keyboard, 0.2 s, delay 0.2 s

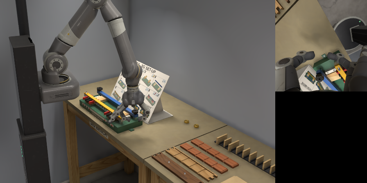R -14 953 1776, 4 100 -2, -100 4 3, 36, tips 0 -31 158, 30 125 157, 0 29 160, -30 123 159. Base. Camera 1053, 0 40 91, 100 0 0

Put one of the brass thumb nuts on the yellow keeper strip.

> d43 f8 w16 q5 j1
